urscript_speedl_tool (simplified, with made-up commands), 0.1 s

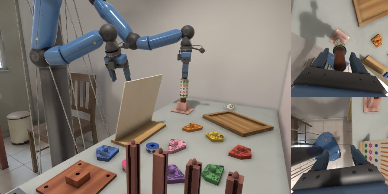R -117 135 892, 16 91 39, 92 0 -39, 69. L 222 131 1042, 0 100 0, -17 0 -98, 67. Base. Camera 346, 0 24 97, 100 0 0

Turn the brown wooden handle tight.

right: speedl(in_tool([0.000, 0.000, 0.000, 0.00, 0.00, 0.00]), a=5)
right: rq_move(68)
left: speedl(in_tool([0.000, 0.000, 0.000, 0.00, 0.00, 0.00]), a=5)
left: rq_move(65)
set_base([0.000, 0.000, 0.00])
